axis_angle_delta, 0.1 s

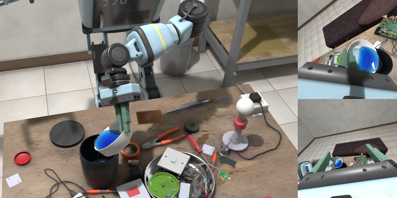R 454 -393 564, 95 14 -28, 14 -99 -2, 110. L 673 -137 255, 74 -3 -67, -47 -73 -49, 5. Camera 1377 -284 1021, -71 22 -67, 26 96 3

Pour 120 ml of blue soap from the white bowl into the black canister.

right position: 0.0 0.0 0.0
left position: 0.0 0.0 0.0; rotation: -0.89 0.46 -0.01 0.1; gripper: 0.0
